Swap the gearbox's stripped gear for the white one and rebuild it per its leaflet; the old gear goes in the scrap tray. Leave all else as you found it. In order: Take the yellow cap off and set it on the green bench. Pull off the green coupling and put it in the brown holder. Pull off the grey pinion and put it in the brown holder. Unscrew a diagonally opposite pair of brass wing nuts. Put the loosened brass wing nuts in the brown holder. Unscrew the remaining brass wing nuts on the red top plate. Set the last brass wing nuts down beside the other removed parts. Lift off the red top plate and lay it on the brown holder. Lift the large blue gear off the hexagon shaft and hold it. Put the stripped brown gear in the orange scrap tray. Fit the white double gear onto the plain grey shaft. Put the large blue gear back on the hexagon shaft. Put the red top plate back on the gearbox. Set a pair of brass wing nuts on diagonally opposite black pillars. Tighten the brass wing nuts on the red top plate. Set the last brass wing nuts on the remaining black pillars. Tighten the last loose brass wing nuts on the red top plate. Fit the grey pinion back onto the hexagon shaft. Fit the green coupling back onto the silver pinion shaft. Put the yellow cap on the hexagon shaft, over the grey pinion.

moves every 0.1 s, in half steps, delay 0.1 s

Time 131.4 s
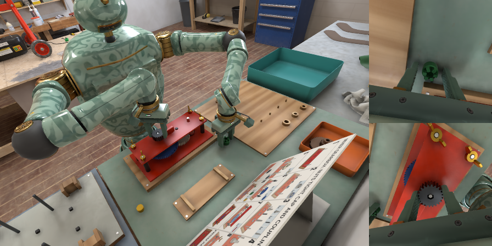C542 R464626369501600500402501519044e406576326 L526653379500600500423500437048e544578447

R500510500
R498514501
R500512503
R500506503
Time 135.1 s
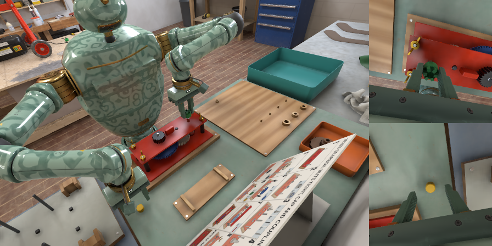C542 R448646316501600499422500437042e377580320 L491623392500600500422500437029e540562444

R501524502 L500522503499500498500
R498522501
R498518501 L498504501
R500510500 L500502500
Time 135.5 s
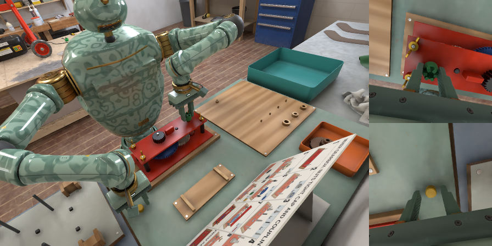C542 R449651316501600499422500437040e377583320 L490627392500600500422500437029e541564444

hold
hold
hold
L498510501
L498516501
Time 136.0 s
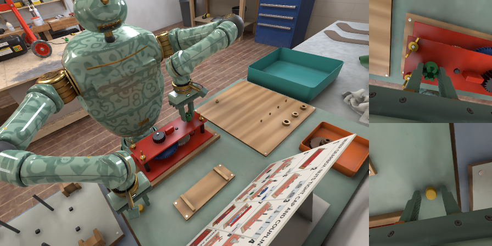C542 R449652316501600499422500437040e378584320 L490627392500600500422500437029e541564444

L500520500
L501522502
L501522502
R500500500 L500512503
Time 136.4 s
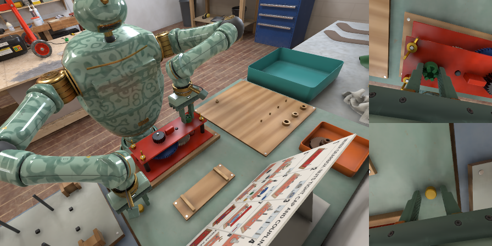C542 R449652316501600499422500437040e378584320 L490629392500600499422500437029e541566444

L500506503
L501500502
L501496502
L498492501
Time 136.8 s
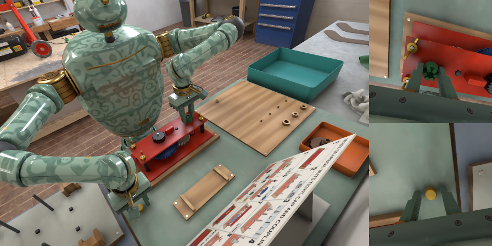C542 R449652316501600499422500437040e377584320 L491629392500600500422500437029e541565444

L498492501
hold
hold
R498498501500500500472 L498494501500500500531
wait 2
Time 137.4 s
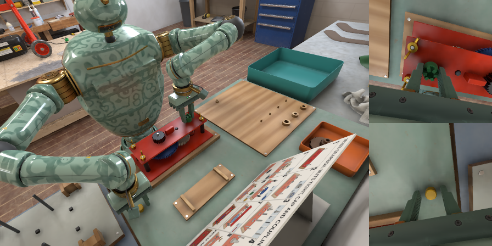C542 R449652316501600499422500437031e377584320 L490629392500600500422500437038e541565444

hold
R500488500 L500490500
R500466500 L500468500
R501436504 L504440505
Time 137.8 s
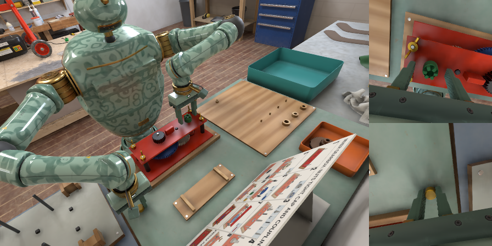C542 R449651316501600499422500437021e377583320 L490627392500600500422500437060e541565444

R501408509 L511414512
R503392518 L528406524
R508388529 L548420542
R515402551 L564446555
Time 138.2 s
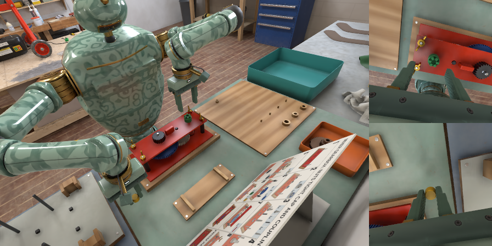C542 R449634317502600499422501437022e376575320 L493612394500600500422500437060e540556450

R524428577 L573476560
R526458597 L567494555
R529480608 L549500541e506502560
R531494611 L528500524
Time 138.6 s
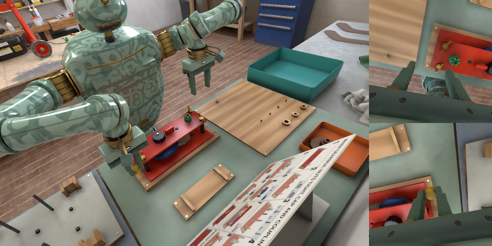C542 R453618332501600499422500437021e381567322 L507604406500600499422499437060e544555468

R529500612 L510500510
R530502609
R529502605
R525502588
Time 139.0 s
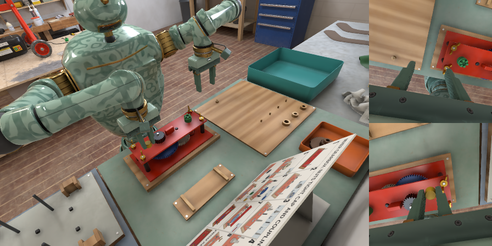C542 R460618355501600499422500437021e395566324 L511605409500600500422500437060e544555473

R516504563
R509504536
R503502515
hold
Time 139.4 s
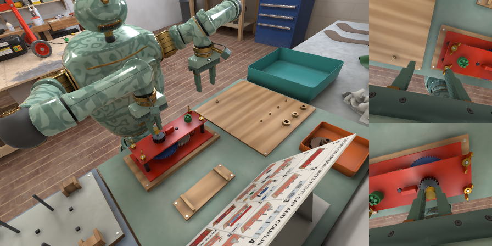C542 R464618369501600499422500437021e405567327 L511605409500600500422500437060e544555472

hold
R500508500
R500516500
R500520500
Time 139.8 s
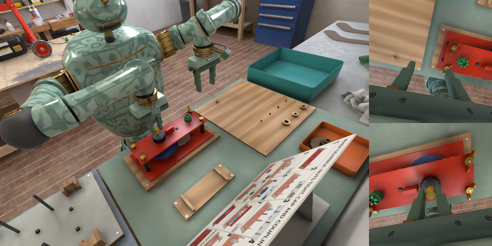C542 R464620369501600500422501437021e406568327 L511605409500600500422500437060e544555472

R498518501
R498510501
hold
hold
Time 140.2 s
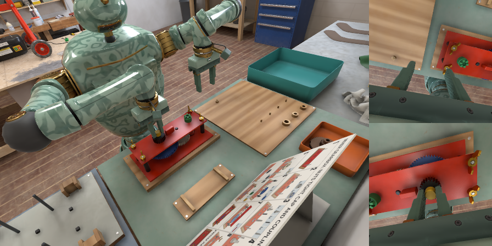C542 R464623369501600500422501437021e406570326 L511605408500600500422500437060e544555472

hold
R500504500
R500510500
R498512501
R498516501
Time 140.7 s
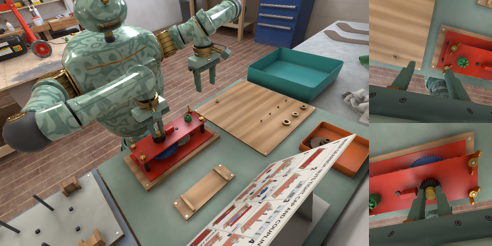C542 R464623369501600500422501437021e406570326 L511605409500600500422500437060e544555472

hold
hold
R500508500
R498500501
R498494501
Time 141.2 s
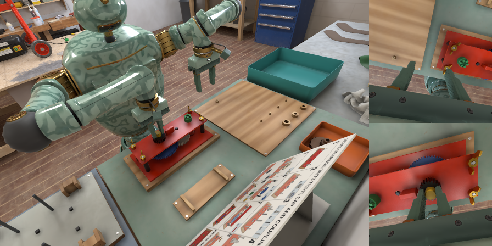C542 R464623369501600500422501437021e406570326 L511605409500600500422500437060e544555472

R498490501
hold
hold
hold
R498494501500500500539
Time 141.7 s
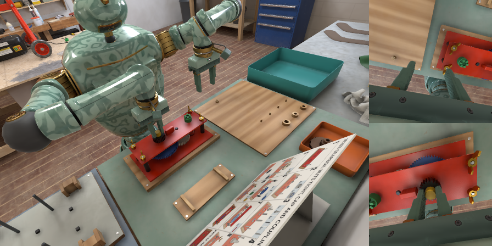C542 R464623369501600500422501437021e406570326 L511605408500600500422500437060e544555472

hold
hold
R500500500
R500490500
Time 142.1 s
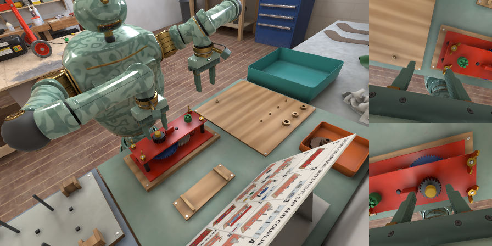C542 R464622369501600500422501437060e406569327 L511605409500600500422500437060e544555472

R498472501
R492448496
R481426484
R462424471
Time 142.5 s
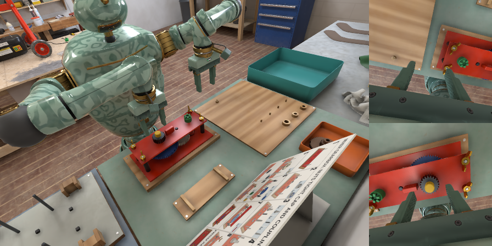C542 R463614368501600500422501437060e405566327 L511605409500600500422500437060e544555472

R440442455
R425466441
R417486434
R417496437
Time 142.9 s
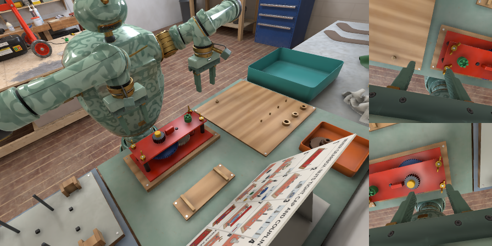C542 R450603358502600500422501437060e390559325 L511605409500600500422500437060e544555473

R425500444
R439500453
R455502466
R473502480
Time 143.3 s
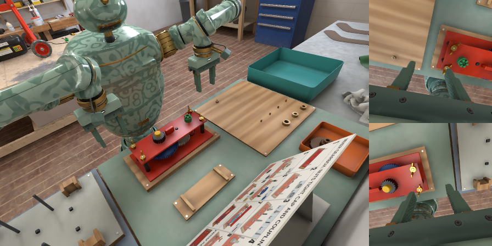C542 R436603347502600500422501437060e370561324 L511605409500600500422500437060e544555473

hold
hold
R500498500
hold
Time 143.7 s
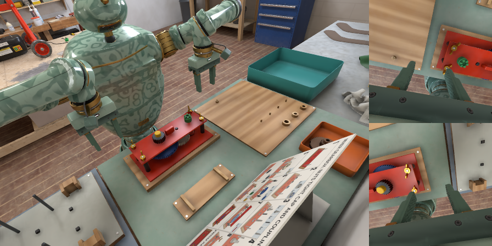C542 R434604345501600500422501437060e365561324 L511605409500600500422500437060e544555473

hold
hold
hold
hold
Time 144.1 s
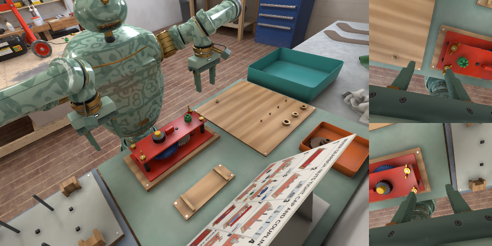C542 R434603345501600500422501437060e365561324 L511605408500600500422500437060e544555472

hold
hold
hold
hold
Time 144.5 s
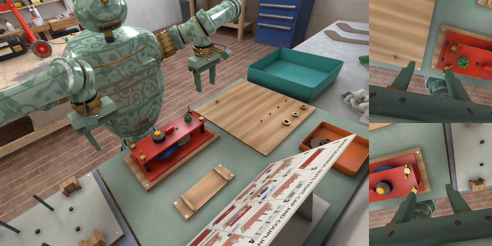C542 R434603345501600500422501437060e366561324 L511605408500600500422500437060e544555472

done
